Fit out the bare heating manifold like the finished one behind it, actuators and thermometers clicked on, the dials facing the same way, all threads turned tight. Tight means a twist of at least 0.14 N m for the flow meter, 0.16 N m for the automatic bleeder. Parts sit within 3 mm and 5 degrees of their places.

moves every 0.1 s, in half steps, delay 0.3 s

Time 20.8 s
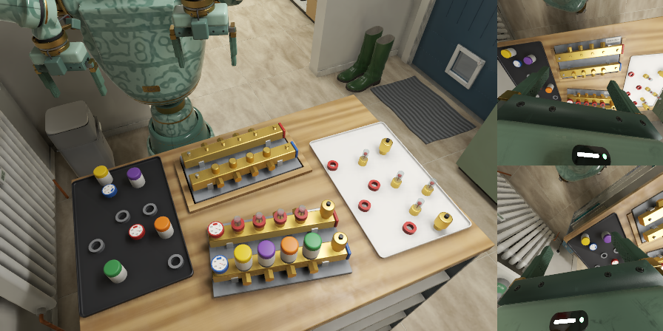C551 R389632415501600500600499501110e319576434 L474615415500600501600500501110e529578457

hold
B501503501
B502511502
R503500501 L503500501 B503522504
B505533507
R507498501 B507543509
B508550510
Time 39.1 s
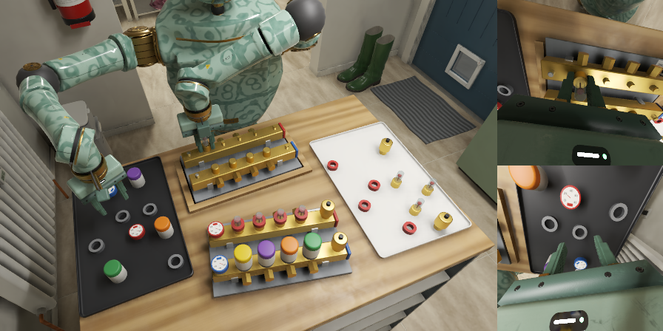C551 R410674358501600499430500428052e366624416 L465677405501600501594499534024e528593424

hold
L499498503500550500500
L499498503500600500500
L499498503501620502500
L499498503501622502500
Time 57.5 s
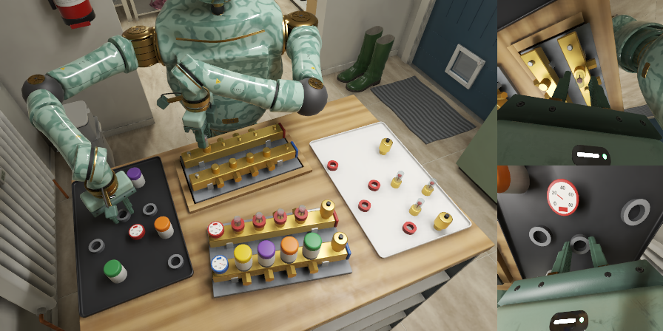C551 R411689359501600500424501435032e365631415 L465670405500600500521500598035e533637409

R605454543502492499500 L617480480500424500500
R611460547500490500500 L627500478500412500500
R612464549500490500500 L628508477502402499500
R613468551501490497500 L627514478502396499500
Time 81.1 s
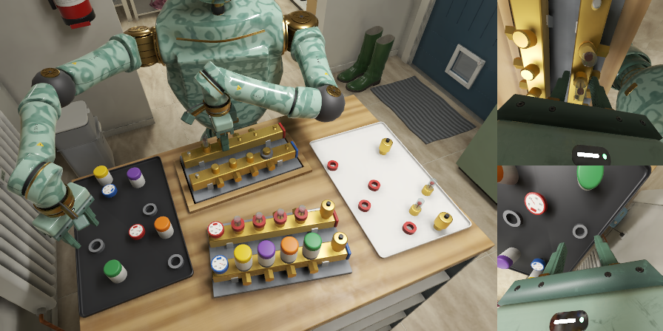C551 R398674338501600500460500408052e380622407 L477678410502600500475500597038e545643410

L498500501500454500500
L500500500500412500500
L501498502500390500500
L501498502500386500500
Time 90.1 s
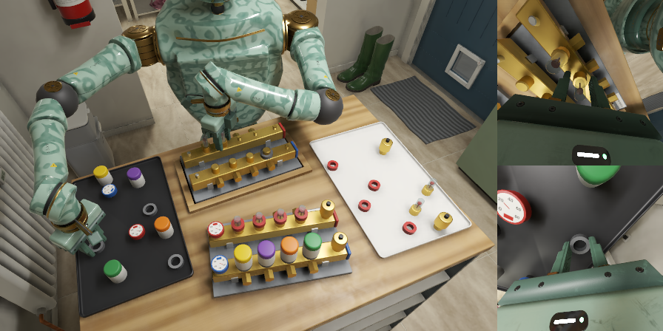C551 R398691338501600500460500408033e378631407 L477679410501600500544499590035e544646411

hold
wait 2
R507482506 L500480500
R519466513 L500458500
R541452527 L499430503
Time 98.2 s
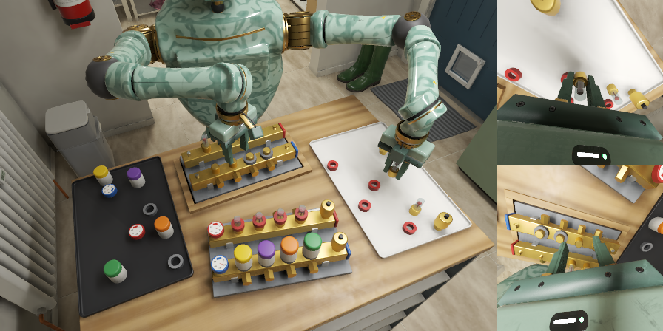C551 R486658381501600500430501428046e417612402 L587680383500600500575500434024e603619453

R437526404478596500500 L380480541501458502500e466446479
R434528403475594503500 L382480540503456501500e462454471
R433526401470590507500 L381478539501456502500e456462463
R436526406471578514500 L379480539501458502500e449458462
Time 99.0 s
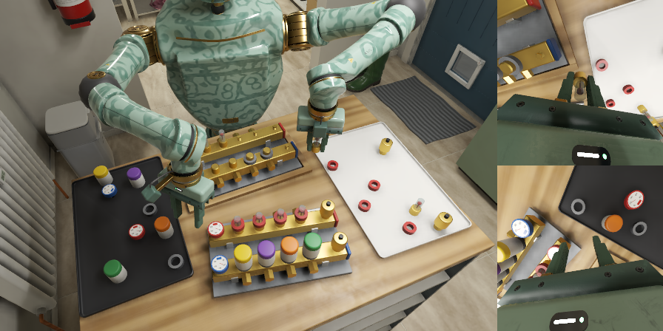C551 R458667339487597479414500552046e412621400 L537672399501600501599499488024e590603445

R487512482493510508500 L381482539499468503500e414466468
R494508492495504504500 L387486538501472502500e415474470
L398492533501476502500
L415502527499482503500
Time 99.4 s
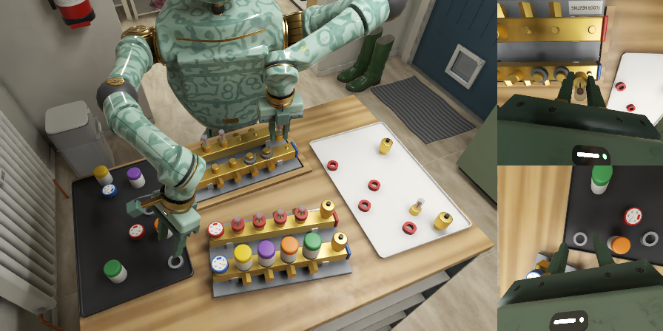C551 R449672328472593474432500573046e420625399 L513668407501600501599499516024e573590438

R501500502500500500500 L437512521499488503500
R502500499 L466520512501494502500
L488526503501498502500
L498522501
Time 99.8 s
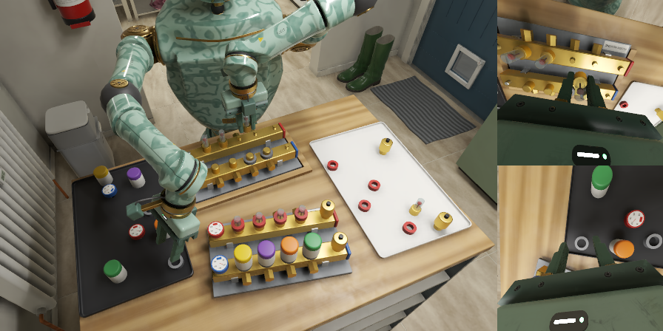C551 R448673327470592473434500575046e422626399 L492667414502600501594498534024e555585433

L499516503
hold
L500502500
hold
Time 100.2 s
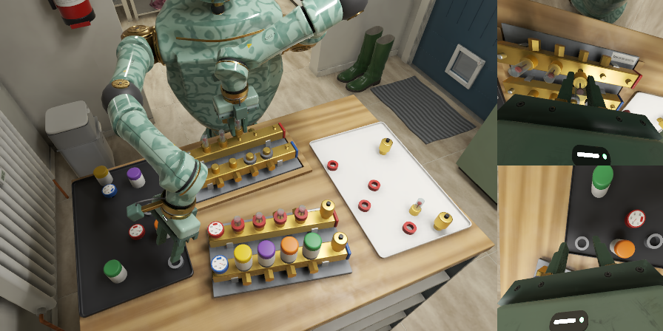C551 R449674326470592474434500575046e422626399 L488672415501600501593499536024e551586431

L500500500
hold
hold
L501502502
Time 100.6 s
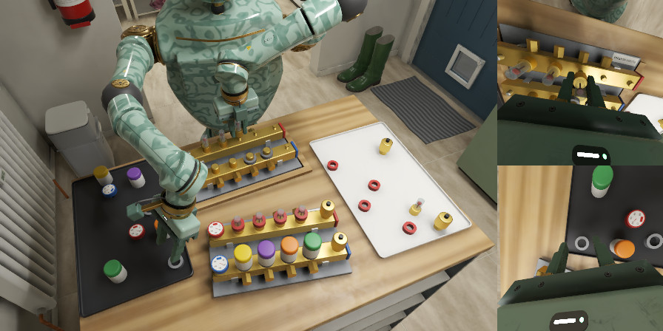C551 R449674326470592474434500575046e422626399 L488673415501600501593499536024e551587430

L501508502
L501514502
L501518502
L500516500
L500510500
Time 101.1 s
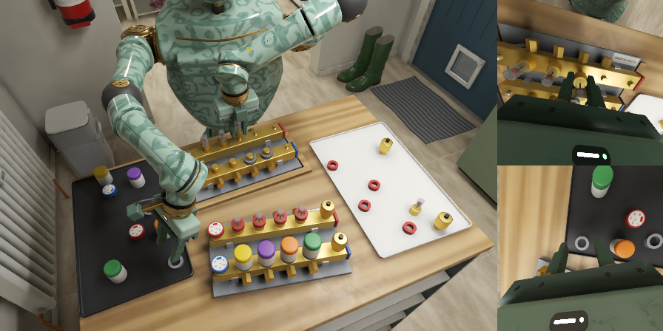C551 R449673326470592474434500575046e422626399 L488673415501600501593499536024e551587430

L501504502
hold
hold
L500502500500548500500
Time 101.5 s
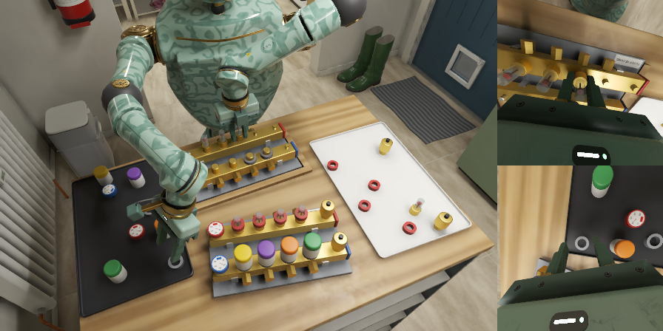C551 R449673326470592474434500575046e422626399 L488677415501600501593499536024e550588429

L498502501500598500500
L498502501500620500500
L498502501500624500500
L498502501500624500500
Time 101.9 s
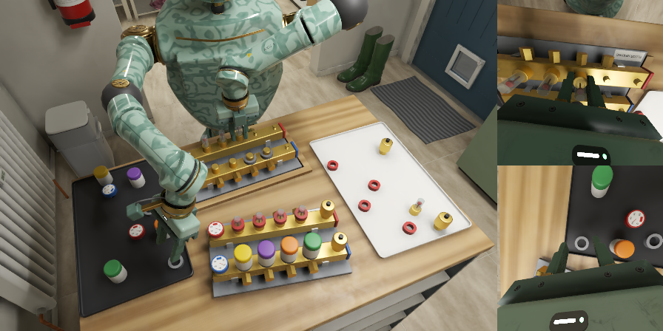C551 R449673326470592473434500575046e422626399 L488677415501600501599499514024e551590428

L498502501500622500500
L499502503501622502500
L499502503501624502500
L499502503500624500500
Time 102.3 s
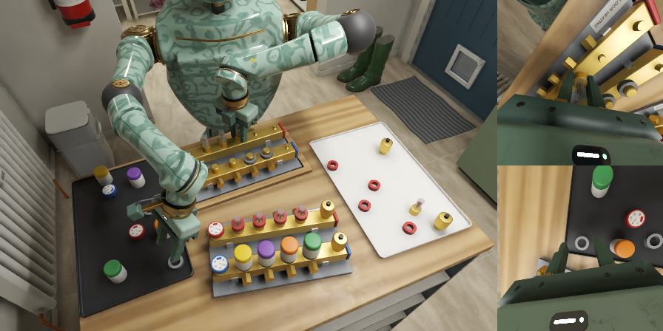C551 R449673326470592473434500575046e422626399 L488677415501600501580500441024e556601422

L499502503500624500500
L498502501500622500500
L500502500500622500500e504564485
L500502500501624502500
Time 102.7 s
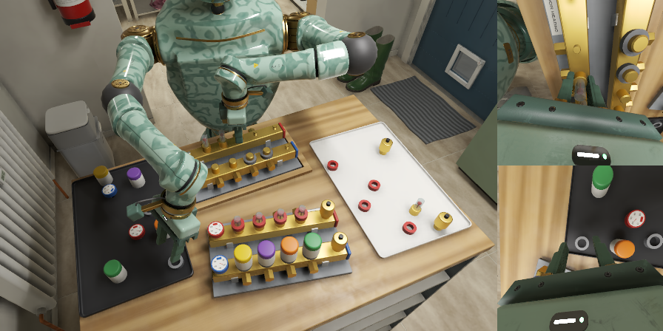C551 R449674326470592474434500575046e422626399 L488677415501600500505500400024e559613417

L500500500500624500500
L500500500500622500500
L500500500500622500500e492560493
L500500500500624500500
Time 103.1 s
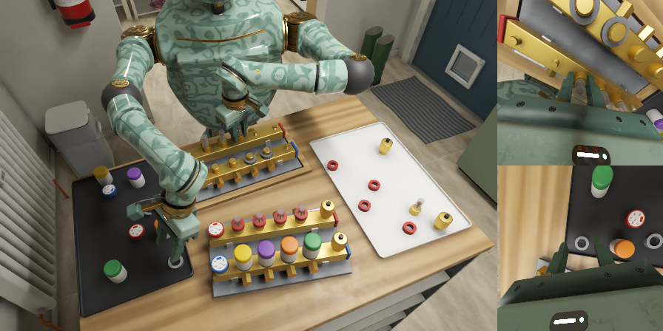C551 R449673326470592473434500575046e422626399 L488677415501600501418501442024e560625415

L500500500500624500500
L500500500499622503500
L498500501499622503500e496528500
L498500501500624500500e496512500
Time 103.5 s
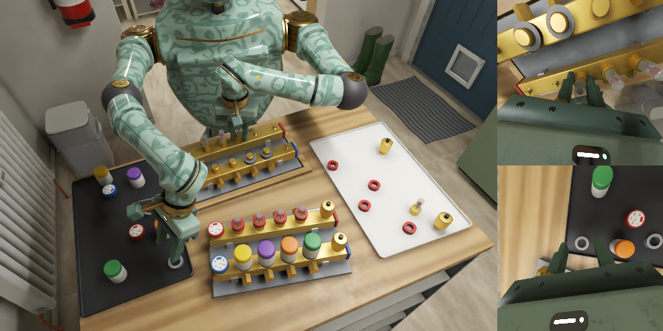C551 R449673326470592473434500575046e422626399 L488677415501600501404501527024e558636413

L498500501500614500514e497506499
L498500501500572500500
L500500500500528500500
hold
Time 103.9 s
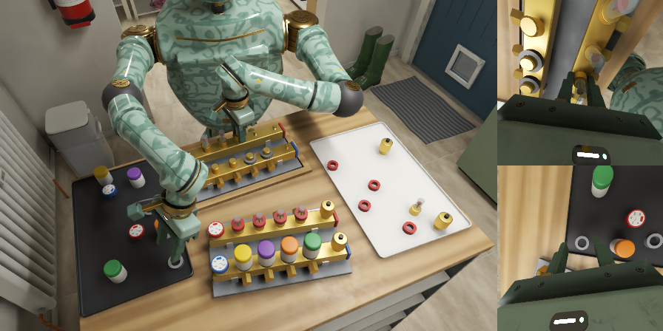C551 R449673326470592473434500575046e422626399 L488678415501600500461500592024e557642413

L501498502500492500500
L499498503500450500500
L498498501500404500500
L501498502500382500500
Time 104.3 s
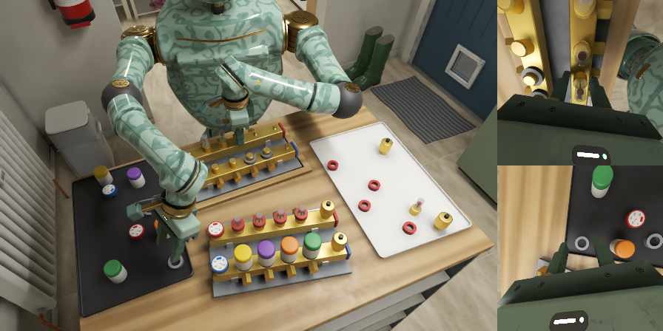C551 R449673326470592473434500575046e422626399 L488678415501600500481500598038e556643413

L501498502498380501500
L501498502498380501500
L499498503501380502500e506450508
L498498501501378502500
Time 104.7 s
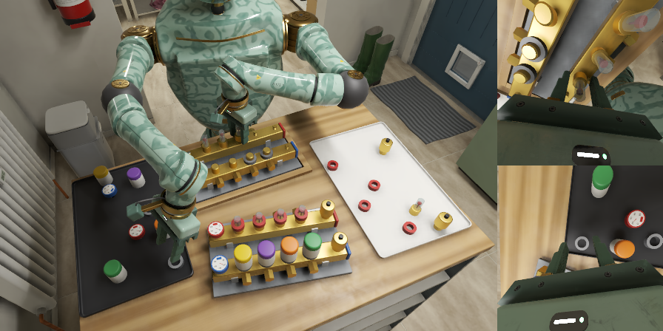C551 R449674326470592474434500575046e422626399 L488678415501600500424501564038e558635413

L500498500500378500500
L500498500500380500500
L499500503500380500500
L499500503500380500500
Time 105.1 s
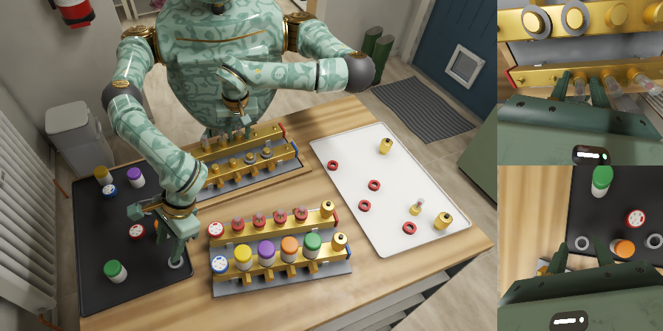C551 R449674326470592474434500575046e422626399 L488678415500600500400500492038e560623415

L501498502500380500500
L500498500500378500500
L500498500501378502500
L500498500501378502500
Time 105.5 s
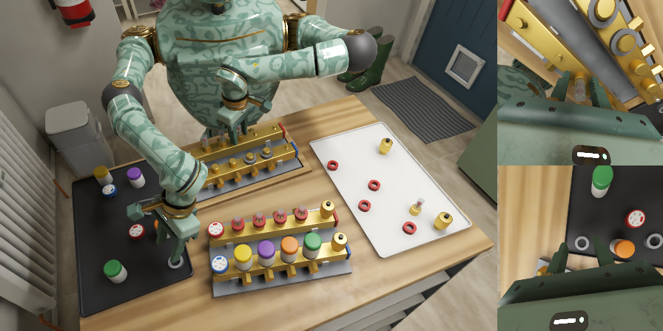C551 R449674326470592474434500575046e422626399 L488678415501600500452500412038e558611418

L501498502500380500500
L501498502500380500500
L501498502500380500500
L501500502500378500500
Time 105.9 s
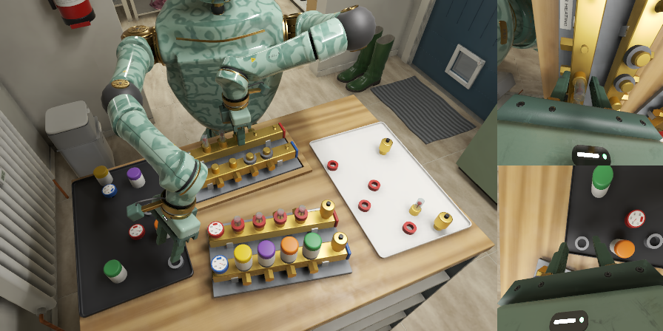C551 R449674326470592474434500575046e422626399 L488678415500600500529500404038e556600422

L500500500500378500500e474462524
L500498500500380500500e490482511
L501498502500388500462e503498501
L501498502501428502500
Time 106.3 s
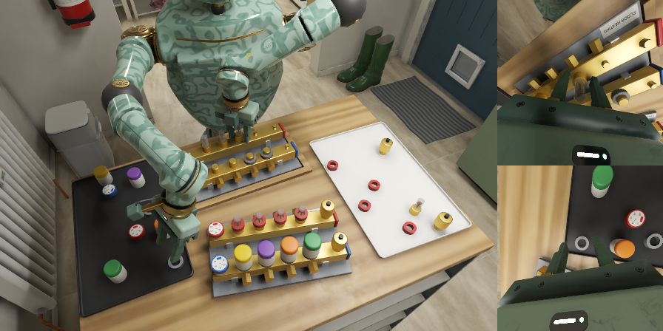C551 R449674326470592474434500575046e422626399 L488678415501600500596499473038e550589429

L501498502500472500500
hold
hold
hold
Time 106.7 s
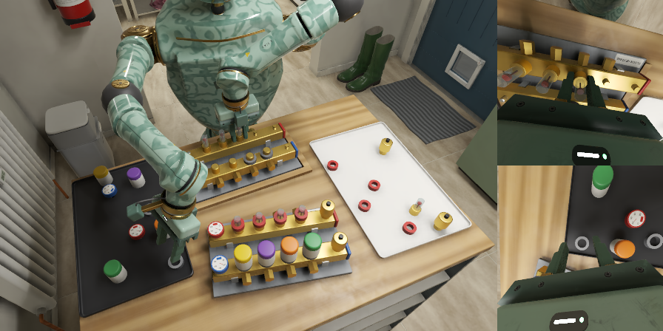C551 R449674326470592474434500575046e422626399 L488677415501600501593499536024e548586430

L501498502500550500500
L499498503500600500500
R501498502 L499498503500622500500
L499498503500622500500
L499498503500620500500
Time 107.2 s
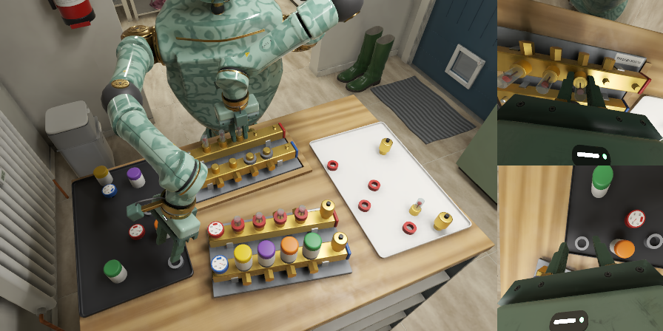C551 R449673326470592473434500575046e422626399 L488677415501600501597499525024e549588429

L501498502500620500500
L501498502500622500500
L501498502500622500500
L501498502500620500500
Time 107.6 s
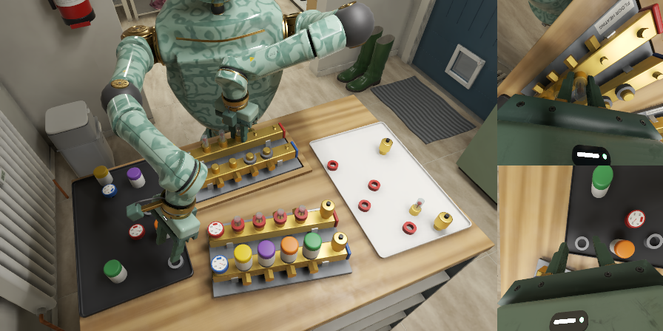C551 R449673326470592473434500575046e422626399 L488678415501600500580500440024e555599422

L501498502500620500500
L501498502500622500500e508562483
L501498502500622500500
L501498502500622500500
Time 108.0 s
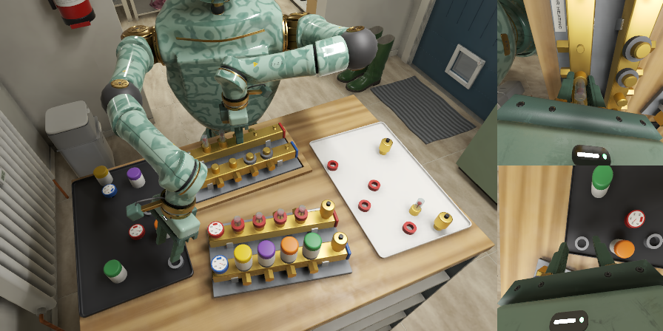C551 R449673326470592474434500575046e422626399 L488678415500600500504500400024e559611418

L500498500500620500500
L500498500500620500500
L500498500500622500500e494556492
L500498500500622500500
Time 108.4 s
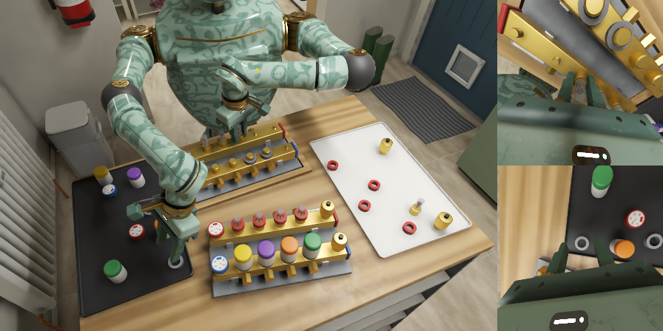C551 R449673326470592473434500575046e422626399 L488678415501600501425501434024e560623415

L500498500500620500500
L500498500500620500500e489554496
L500498500501622502500e490542498
L499498498499622503500e496522500
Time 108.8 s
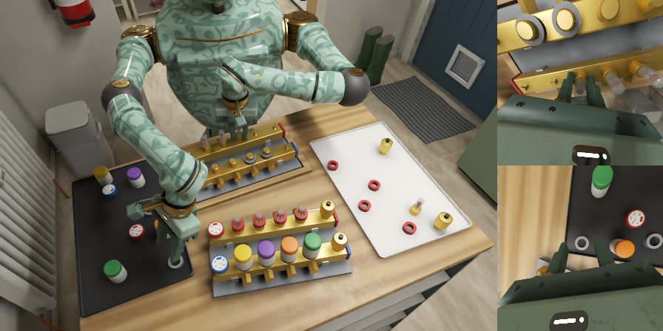C551 R449673326470592474434500575046e422626399 L488678415501600501401501517024e558634413

L497498499498614501514e500502500
L497498499500572500500
hold
L499500503500504500500
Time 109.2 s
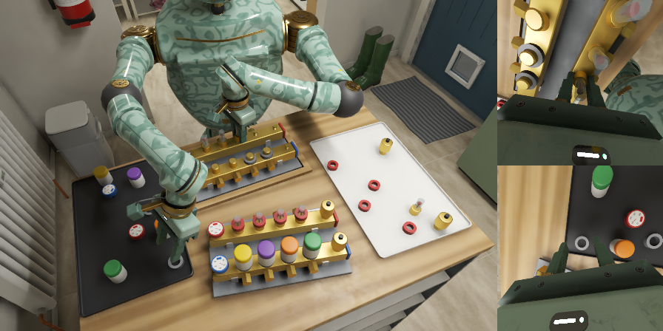C551 R449673326470592473434500575046e422626399 L489678415501600500451500587024e557643413

L502498504498492501500
L501498502500450500500
L499500503500406500500
L499500503500384500500
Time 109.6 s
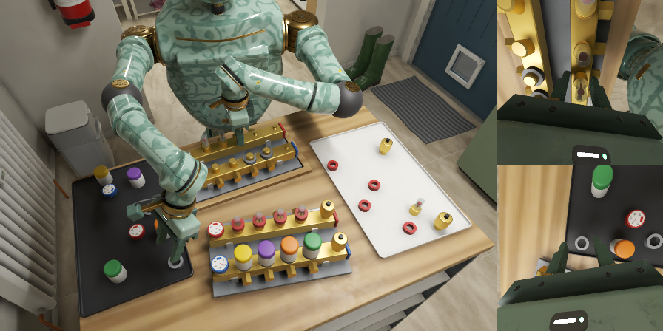C551 R449674326470592474434500575046e422626399 L488678414501600500481500598038e556642413

L499498503501378502500
L501498502501378502500
L501498502500378500500e506450508
L499498503500380500500
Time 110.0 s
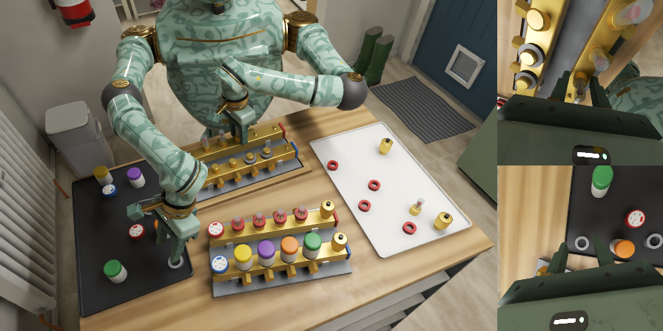C551 R449673326470592474434500575046e422626399 L488678415501600500432501573038e558635413

L498498501500380500500
L500500500500378500500
L500498500500378500500
L499498503500380500500
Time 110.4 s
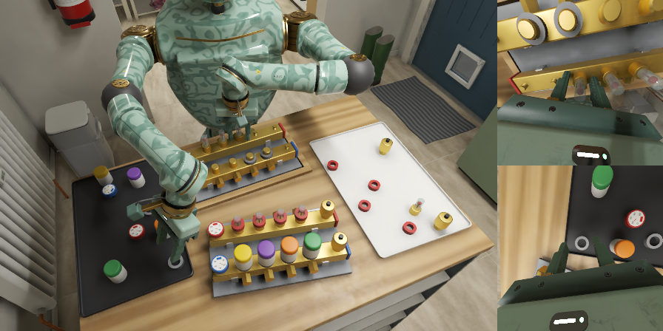C551 R449673326470592474434500575046e422626399 L488678415501600501400501492038e560624415

L499498503500380500500
L501498502500380500500
L500498500500378500500
L500498500500378500500
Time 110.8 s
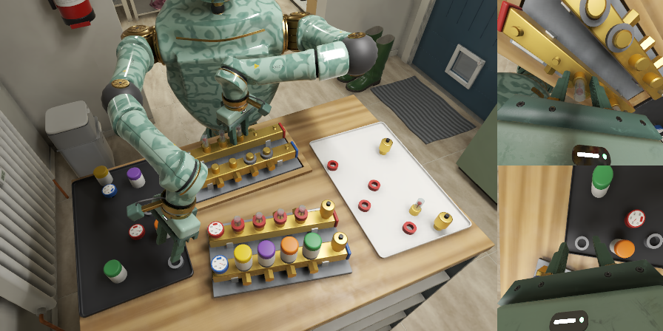C551 R449673326470592474434500575046e422626399 L488678415501600500443501418038e559612418

L500498500500380500500
L501498502500380500500
L501500502500380500500
L501500502500380500500
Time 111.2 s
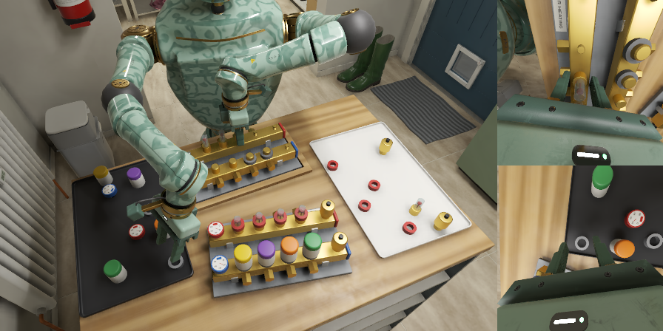C551 R449673326470592474434500575046e422626399 L488678415501600500529500404038e555600422

L500498500500378500500e475458527
L500496500498378501500e487480515
L501498502498388501462e501498502
L501498502501428502500
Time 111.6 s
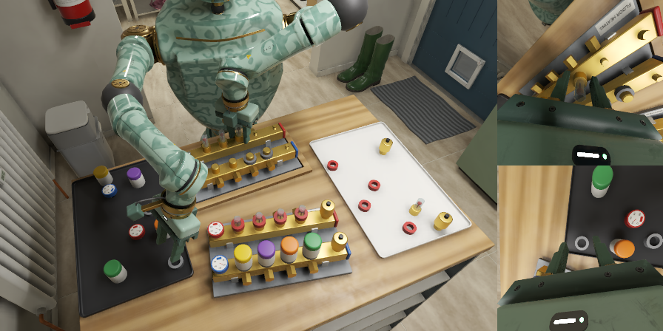C551 R449673326470592474434500575046e422626399 L488678415501600501592499461038e550589428

hold
L501500502500496500500
hold
hold
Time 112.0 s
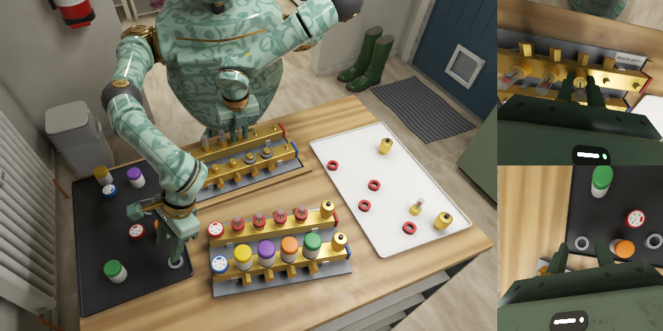C551 R449673326470592474434500575046e422626399 L488678415501600501594499535024e548586430

L501500502500550500500
L499500503500600500500
L499500503500620500500
L499500503500622500500
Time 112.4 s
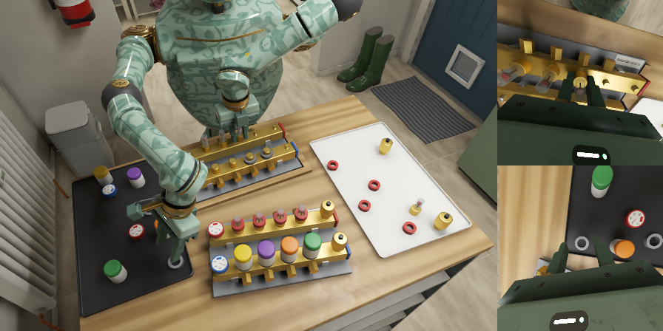C551 R449673326470592474434500575046e422626399 L488678415501600501593499537024e548586430

L499500503500622500500
L501500502500622500500
L501500502500622500500
L501500502500622500500
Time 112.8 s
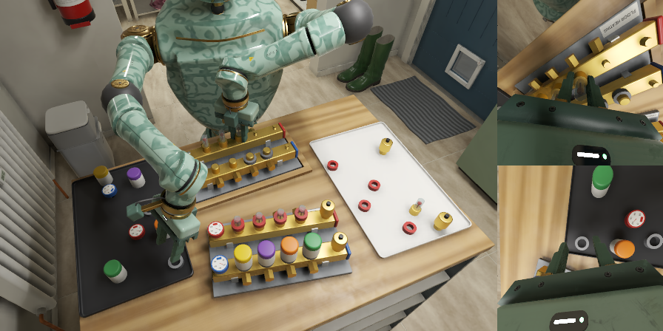C551 R449673326470592474434500575046e422626399 L488678415501600500587500450024e554596424

L501500502500622500500
L501500502500622500500
L501500502500622500500e508562483
L501500502500620500500
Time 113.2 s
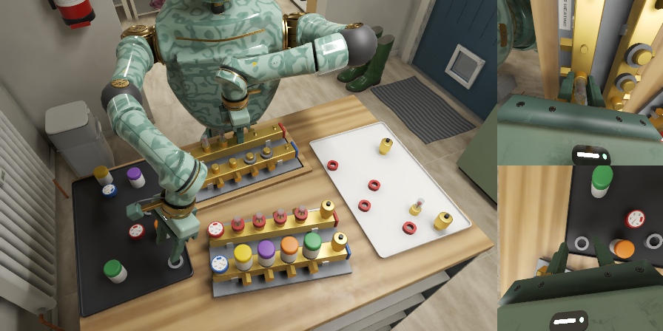C551 R449673326470592473434500575046e422626399 L488678415501600501515500401024e558608419

L500500500500620500500
L500500500500622500500
L500500500500622500500
L500498500500620500500e496560491
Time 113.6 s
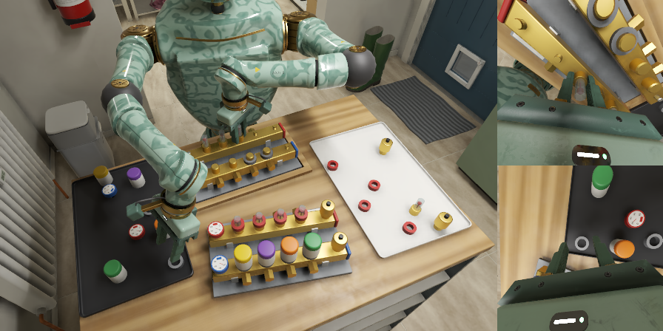C551 R449673326470592473434500575046e422626399 L488678415501600501433501426024e559620416

L500498500500620500500
L500498500501622502500
L499498498501622502500
L499498498499622503500
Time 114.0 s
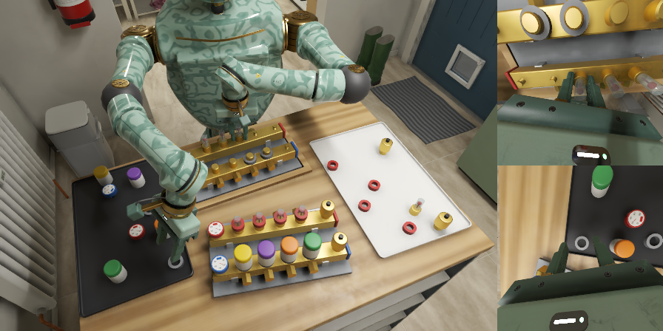C551 R449674326470592474434500575046e422626399 L488678415501600501400501505024e559631414

L499498498499622503500e496524500
L497498499498614501514e497510499
L497498499500572500500
hold
